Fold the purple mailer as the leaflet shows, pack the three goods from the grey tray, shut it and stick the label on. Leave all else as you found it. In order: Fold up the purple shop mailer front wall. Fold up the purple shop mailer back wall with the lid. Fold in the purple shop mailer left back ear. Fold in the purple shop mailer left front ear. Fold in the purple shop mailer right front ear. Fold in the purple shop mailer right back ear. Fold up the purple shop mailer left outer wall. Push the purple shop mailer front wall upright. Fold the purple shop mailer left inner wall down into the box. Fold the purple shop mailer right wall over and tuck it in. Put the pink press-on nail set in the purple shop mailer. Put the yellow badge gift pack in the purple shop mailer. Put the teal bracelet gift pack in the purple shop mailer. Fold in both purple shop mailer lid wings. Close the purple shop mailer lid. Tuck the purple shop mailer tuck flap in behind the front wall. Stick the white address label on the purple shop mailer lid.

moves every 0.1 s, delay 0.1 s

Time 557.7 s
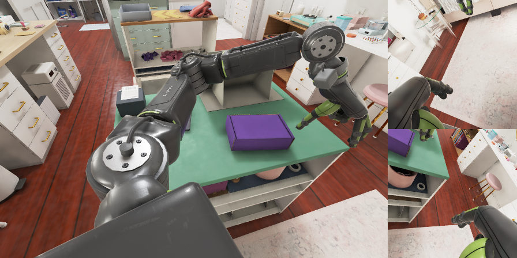C545 R621574245500600500538500593096t515488623i524604625m506606626r490540566l479539560e603542148 L587575325500600500411500546096t515512623i523394624m507394625r490460564l479462558e500556359 E562545

hold
Ll500500501
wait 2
L483500509500492500500t500494501i500508501m500506500
L466500519500484501500t500488501i500515501m500512500
L459500523500482501500t500486501i500514501m500512500
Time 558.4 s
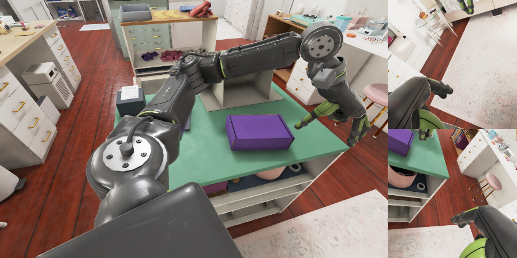C545 R621574245500600500538500593096t515488623i524604625m506606626r490540566l479539560e603543148 L584575327500600500409500542096t515511623i523396625m507395625r490460566l479461560e497556359 E562545

L460500522500482501500t500487500i500511500m500512500
L461500522500482501500t500487500i500511500m500512500
L461500522500482502500t500487500i500511500m500512500
L461500522500481502500t500494500i500504500m500511500
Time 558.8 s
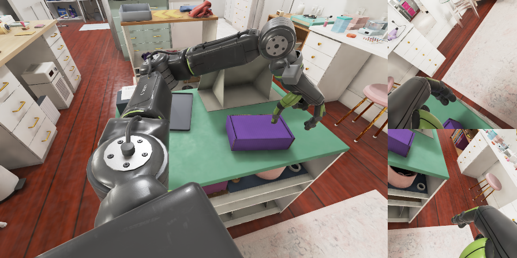C545 R621574245500600500538500593096t515488623i524604625m506606626r490540566l479539560e603543148 L567574337499600500401499515067t515494624i523414626m506411625r490460566l479461560e477555361 E562545

L461500522500481502500t500496500i500504500m500505500
L461500522500482502500t500501500i501500500m500501500
L461500521500482501500t500496500i500503500m500501500r500500499l500500499
L461500521500482501500t500497500m500502500r499500500l500499500
